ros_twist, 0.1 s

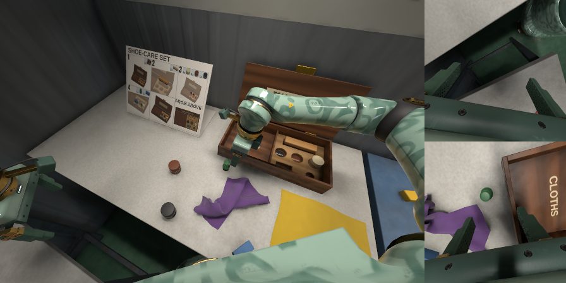R 415 -162 902, 5 8 -100, 80 -61 -1, 71. L 328 345 950, 0 0 -100, -98 -19 0, 110. Base. Head -12 52. Camera 147 -16 1348, 60 -13 -79, -21 -98 0

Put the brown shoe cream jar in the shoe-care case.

right_twist: {linear: {x: 0.042, y: 0.235, z: -0.009}, angular: {x: -0.11, y: 0.06, z: 0.00}}
right_gripper: {position: 0.071}
left_twist: {linear: {x: 0.000, y: 0.000, z: 0.000}, angular: {x: 0.00, y: 0.00, z: 0.00}}
left_gripper: {position: 0.110}
cmd_vel: {linear: {x: 0.000, y: 0.000}, angular: {z: 0.00}}
head: {pan: 0.00, tilt: 0.00}
